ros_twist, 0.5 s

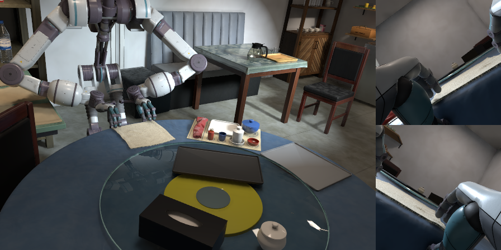R 537 -107 2, 72 5 -69, 69 4 72, 59, tips 21 18 153, 30 98 155, 6 98 154. L 520 90 1, 72 4 -69, -69 -4 -72, 59, tips 21 -19 153, 30 -98 154, 6 -98 154. Base. Camera 2048 -608 794, -76 48 -43, 49 86 9

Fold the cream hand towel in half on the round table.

right_twist: {linear: {x: 0.000, y: 0.000, z: -0.014}, angular: {x: 0.00, y: 0.00, z: 0.00}}
right_gripper: {position: 0.059}
right_thumb: {thumb_x: 0.000, thumb_y: 0.000, thumb_z: 0.000}
right_index: {index_x: 0.000, index_y: 0.000, index_z: 0.000}
right_middle: {middle_x: 0.000, middle_y: 0.000, middle_z: 0.000}
left_twist: {linear: {x: 0.000, y: 0.000, z: -0.013}, angular: {x: 0.00, y: 0.00, z: 0.00}}
left_gripper: {position: 0.059}
left_thumb: {thumb_x: 0.000, thumb_y: 0.000, thumb_z: 0.000}
left_index: {index_x: 0.000, index_y: 0.000, index_z: 0.000}
left_middle: {middle_x: 0.000, middle_y: 0.000, middle_z: 0.000}
cmd_vel: {linear: {x: 0.000, y: 0.000}, angular: {z: 0.000}}
